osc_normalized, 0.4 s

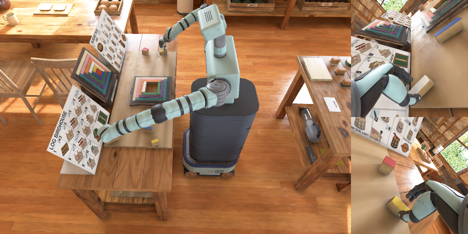R 400 -488 867, 0 0 -100, 58 -82 0, 34, tips 13 16 104, 17 63 106, 4 63 105. L 658 315 860, 0 0 -100, -49 87 0, 34, tips 13 -16 104, 17 -62 105, 4 -63 105. Base. Camera 256 1052 2048, 2 -60 -80, -100 -3 -1

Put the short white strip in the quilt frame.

[0.000, 0.000, 0.000, 0.000, 0.000, 0.000, 0.16, 0.000, 0.000, 0.000, 0.000, 0.000, 0.000, 0.000, 0.000, 0.000, 0.002, -0.010, -0.026, 0.000, 0.000, 0.000, 0.19, 0.000, -0.012, 0.003, 0.000, 0.018, 0.002, -0.003, 0.015, 0.000, 0.000, 0.000, 0.000]
